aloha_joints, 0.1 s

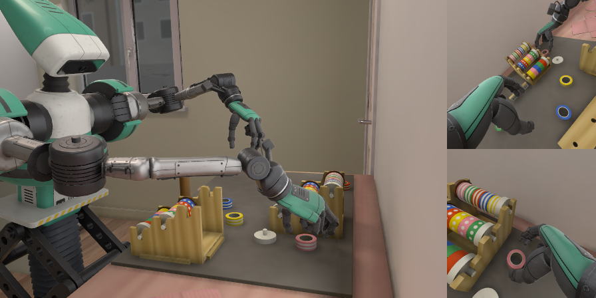R joints 88 9 -82 46 -98 44 -149, 702 51 904, -8 40 -91, 98 22 1, 64, tips 15 8 124, 24 86 125, 6 86 125, -10 40 66, -21 39 60. L joints 109 92 -87 121 94 -64 20, 453 307 1032, -4 -17 -99, -97 24 -1, 64, tips 15 -7 124, 24 -86 126, 7 -86 126, -10 -40 66, -22 -39 59. Torso joints 228. Base. Camera 878 -764 1260, -41 89 -20, 91 41 -4
[1.895, 1.604, -1.511, 2.117, 1.649, -1.109, 0.345, 0.67, 0.015, -0.007, 0.124, 0.024, -0.086, 0.126, 0.007, -0.086, 0.126, -0.010, -0.040, 0.066, -0.022, -0.039, 0.059, 1.536, 0.152, -1.436, 0.805, -1.710, 0.770, -2.602, 0.66, 0.015, 0.008, 0.124, 0.024, 0.086, 0.125, 0.006, 0.086, 0.125, -0.010, 0.040, 0.066, -0.021, 0.039, 0.060, 0.228, 0.000, 0.000, 0.000]

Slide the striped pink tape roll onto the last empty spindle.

[1.894, 1.604, -1.511, 2.117, 1.649, -1.109, 0.345, 0.67, 0.015, -0.007, 0.124, 0.024, -0.086, 0.126, 0.007, -0.087, 0.126, -0.010, -0.040, 0.065, -0.021, -0.039, 0.059, 1.529, 0.144, -1.432, 0.792, -1.702, 0.767, -2.618, 0.65, 0.015, 0.009, 0.124, 0.024, 0.085, 0.125, 0.006, 0.085, 0.125, -0.010, 0.040, 0.066, -0.022, 0.039, 0.060, 0.228, 0.000, 0.000, 0.000]
